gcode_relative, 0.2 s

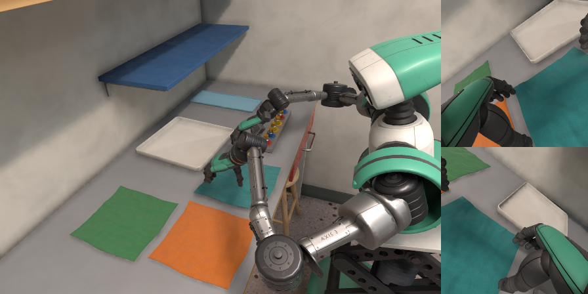R 539 -110 91, -3 12 -99, 100 6 -2, 73, tips 15 5 126, 21 92 126, 4 95 125, -12 94 122, -28 96 106. L 538 96 97, -1 -11 -99, -100 7 0, 84, tips 15 2 125, 21 -96 126, 4 -98 125, -12 -96 122, -28 -99 105. Base. Camera 217 816 760, 35 -75 -56, -92 -39 -5

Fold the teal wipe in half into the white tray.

T1 G91 G1 X0.1 Y-1.0 Z-14.3 A0.0 B0.0 C0.0 S75.0
T1 M100 (thumb) -0.9 -21.2 -1.7
T1 M100 (index) 0.8 7.1 -2.1
T1 M100 (middle) 0.0 -0.5 0.0
T1 M100 (ring) 0.0 -2.7 0.0
T1 M100 (little) 0.3 -2.1 0.0
T2 G91 G1 X-0.7 Y-0.3 Z-13.1 A0.0 B0.0 C0.0 S78.7
T2 M100 (thumb) 0.1 -3.5 0.5
T2 M100 (index) 0.0 3.1 0.1
T2 M100 (middle) 0.0 2.5 -0.4
T2 M100 (ring) 0.0 2.3 0.0
T2 M100 (little) -1.2 2.3 1.7
